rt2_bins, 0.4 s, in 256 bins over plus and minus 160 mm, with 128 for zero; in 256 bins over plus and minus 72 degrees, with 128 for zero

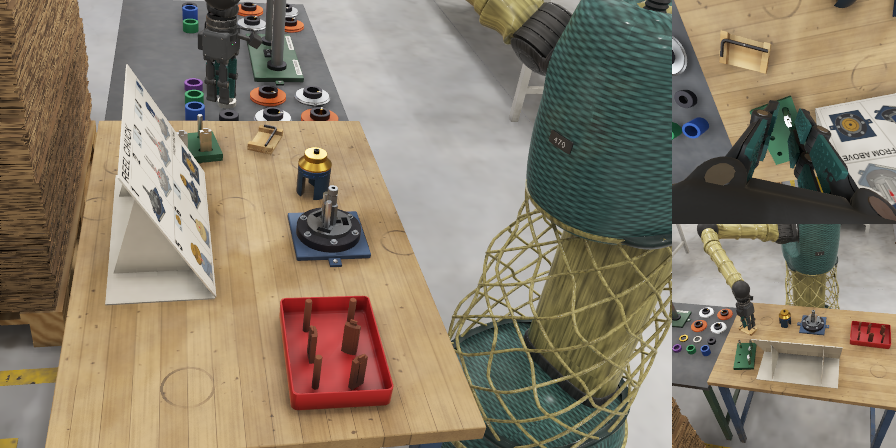R 723 -517 167, 1 1 -100, 72 69 1, 24. Camera 1306 867 906, -45 -67 -58, -86 50 10

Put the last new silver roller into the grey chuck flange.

0 133 86 98 128 128 145 200
